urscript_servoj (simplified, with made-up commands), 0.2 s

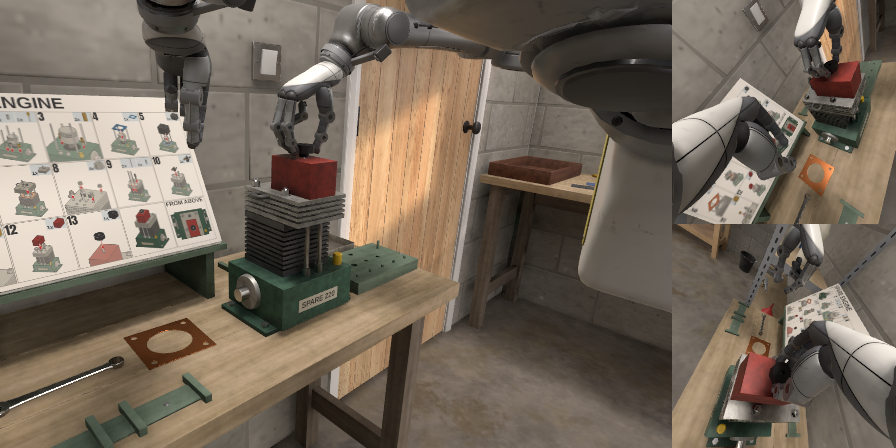R joints 86 54 -73 113 92 -52 7, 615 -27 322, 1 -1 -100, 32 95 -1, 28, tips 15 28 134, 26 72 136, 7 71 135, -11 46 60. L joints 85 79 -76 130 76 -52 42, 593 197 351, 0 0 -100, -81 58 0, 11, tips 15 -31 134, 16 -69 135, 7 -47 80, -11 -44 72. Torso joints 695. Base. Camera 43 511 422, 64 -71 -29, -73 -68 6
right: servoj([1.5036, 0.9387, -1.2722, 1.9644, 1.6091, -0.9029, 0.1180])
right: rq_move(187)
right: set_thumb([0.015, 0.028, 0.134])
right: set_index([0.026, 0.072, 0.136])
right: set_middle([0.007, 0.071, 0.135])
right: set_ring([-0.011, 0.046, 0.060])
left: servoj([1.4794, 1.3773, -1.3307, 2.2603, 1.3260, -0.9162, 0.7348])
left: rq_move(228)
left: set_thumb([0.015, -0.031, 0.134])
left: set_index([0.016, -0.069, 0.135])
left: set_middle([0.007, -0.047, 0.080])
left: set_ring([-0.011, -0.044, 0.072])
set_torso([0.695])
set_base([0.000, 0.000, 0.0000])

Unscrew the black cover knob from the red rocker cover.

right: servoj([1.4658, 0.8479, -1.1427, 1.7439, 1.9861, -1.1123, -0.5648])
right: rq_move(224)
right: set_thumb([0.015, 0.040, 0.131])
right: set_index([0.025, 0.063, 0.133])
right: set_middle([0.007, 0.065, 0.133])
right: set_ring([-0.012, 0.047, 0.060])
left: servoj([1.4797, 1.3759, -1.3310, 2.2586, 1.3272, -0.9166, 0.7339])
left: rq_move(226)
left: set_thumb([0.016, -0.031, 0.134])
left: set_index([0.016, -0.070, 0.136])
left: set_ring([-0.011, -0.044, 0.071])
set_base([0.000, 0.000, -0.0005])
